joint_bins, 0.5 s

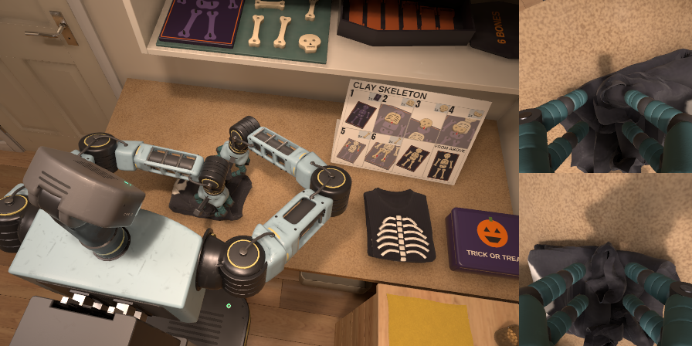R joints 77 40 -96 97 -93 63 -28, 470 -91 84, 0 28 -96, -11 -95 -28, 37, tips 19 -26 131, 19 26 131, -19 26 131, -19 -26 131. L joints 64 -1 -91 93 -115 97 164, 328 -76 81, 0 11 -99, 33 94 11, 35, tips 19 26 131, 19 -25 131, -19 -25 131, -19 26 131. Torso joints 738. Base. Camera -108 -306 1164, 47 9 -88, 19 -98 0

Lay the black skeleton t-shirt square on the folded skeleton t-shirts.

135 113 126 124 123 140 143 133 128 119 128 128 137 128 128 137 128 128 120 128 129 141 133 145 129 129 136 131 128 136 128 128 120 128 128 119 128 128 136 128 128 128 128 128
